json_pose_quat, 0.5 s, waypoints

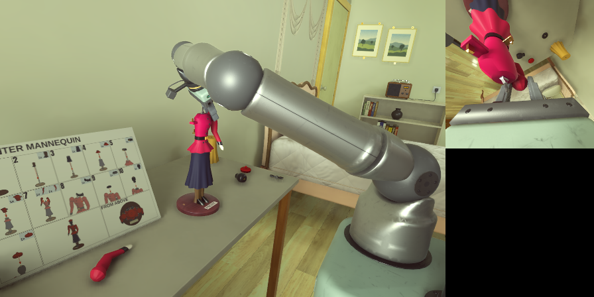R 599 -150 315, -5 -60 -80, 88 -39 25, 33. Base. Camera 74 651 487, 49 -82 -29, -85 -52 7
{"arm": {"position": [0.599, -0.150, 0.315], "rotation": [0.262, 0.814, 0.484, -0.184], "gripper": 0.033}, "base": [0.000, 0.000, 0.000]}

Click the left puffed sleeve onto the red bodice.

{"arm": {"position": [0.598, -0.150, 0.322], "rotation": [0.258, 0.815, 0.486, -0.183], "gripper": 0.027}}
